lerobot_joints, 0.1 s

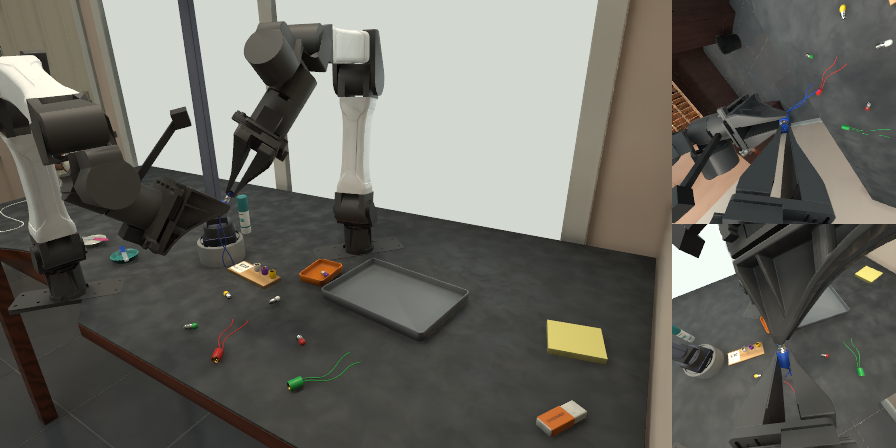R joints 31 9 96 62 38 103, 283 20 219, -29 75 -60, 92 39 5, 13. L joints 37 -12 98 54 71 34, 274 43 240, 29 -62 -73, 26 78 -56, 9. Camera 947 42 444, -90 21 -38, 25 97 -5
{"right_j1.pos": 30.8, "right_j2.pos": 9.2, "right_j3.pos": 96.3, "right_j4.pos": 61.8, "right_j5.pos": 37.9, "right_j6.pos": 102.7, "right_grip.pos": 17, "left_j1.pos": 36.7, "left_j2.pos": -11.6, "left_j3.pos": 98.2, "left_j4.pos": 53.6, "left_j5.pos": 71.3, "left_j6.pos": 33.8, "left_grip.pos": 11}

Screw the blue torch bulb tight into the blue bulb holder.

{"right_j1.pos": 30.8, "right_j2.pos": 9.2, "right_j3.pos": 96.3, "right_j4.pos": 61.8, "right_j5.pos": 37.9, "right_j6.pos": 102.7, "right_grip.pos": 4, "left_j1.pos": 41.2, "left_j2.pos": -11.2, "left_j3.pos": 96.1, "left_j4.pos": 53.9, "left_j5.pos": 74.8, "left_j6.pos": 11.7, "left_grip.pos": 7}
